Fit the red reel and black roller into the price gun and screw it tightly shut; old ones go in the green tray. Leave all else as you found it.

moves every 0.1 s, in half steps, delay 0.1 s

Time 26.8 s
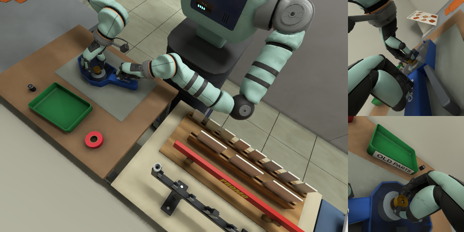C563 R447646368500600499412500452018t512524604i520555605m505555605e429587442 L472648362457590502590543495000t518463567i514457605m505463562e577634331

R498498499501464498500 Li499499500
R497500501501420498500
R497500501500400500500t502516495
R498498499500400500500
R498500499498406499500
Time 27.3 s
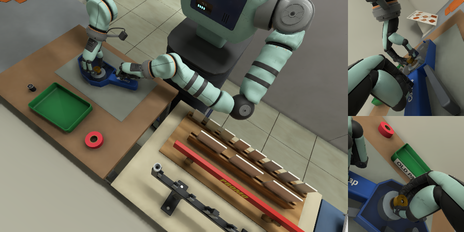C563 R447646368500600501454501411018t513524604i520555605m505554605e429584454 L472648362457590502590543495000t518463567i514457605m505463562e578634331

R498500499498414499500
R498498499498420499500
R499498497500424500500
R498500499500426500500
R498498499500422500500
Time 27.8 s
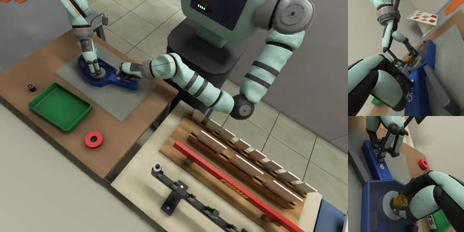C563 R447646368500600500530500405017t514524604i520555605m505553605e430579459 L472648362457590502590543495000t518463567i514457605m505463562e577634331

R499498497500416500500
R501500498500408500500t499515495i498491497m500495498
R501498498500402500500
R501498498500396500500e503522419
R501498498500392500500
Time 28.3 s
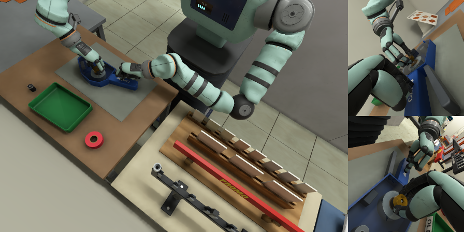C563 R447645368501600499592499460017t514524604i520555605m505553605e429587447 L471648362457590502590543495000t518463567i514457605m505463562e577634331

R503498499501394503500t499512497i499492498m500496499
R501498498501418503500t499505499i500497499m500498499
R500498500502454501500t500499500i500501500m500501500
R500498500502514501500i500501500
R499500502502574501500t500498500i500502500m500502500
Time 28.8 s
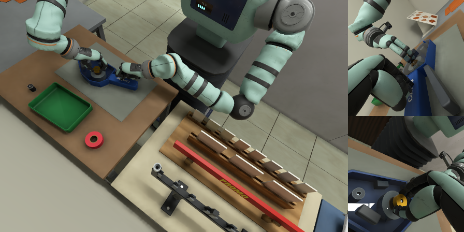C563 R447645368501600499597499526020t514523604i520557605m505554605e432589429 L472648362457590502590543495000t518463567i514457605m505463562e577634331

R498500503502600501500t500498500i500502500m500503500e486486580
R498498503502606501500t501496500i500505500m500505500
R499498502500604500500t500495500m500506500
R499500502498598499500t499496500
R499500502498592499500t499498500
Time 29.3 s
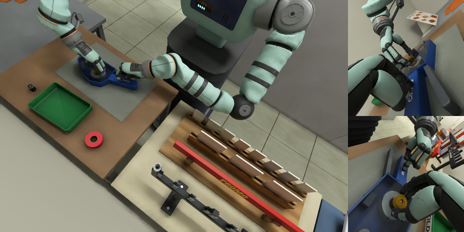C563 R447645368500600500578500437030t514518604i520561605m505560605e429585449 L472648362457590502590543495000t518463567i514457605m505463562e578634331

R499498502500584500500
R500498500500578500500
R503498499498574499500
R502500501501574498500 Li500499500
R500498500501578498500t500502500i500498500m500499500
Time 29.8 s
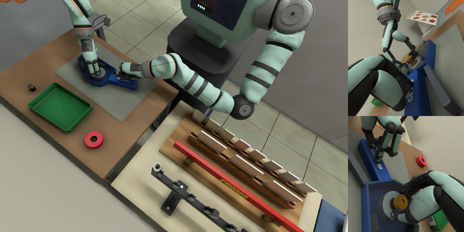C563 R447646368500600500511500401032t513517604i520562605m505562605e430577459 L472648362457590502590543495000t518463567i514457605m505463562e577634331

R498498499500584500500t500504500
R498498499499592502500t500501500i500499500
R498498499499600502500t499505500i500495500m500496500
R499498497499604502500i500495500e497526422
R501498498499578502500t500504500i500495500m500496500
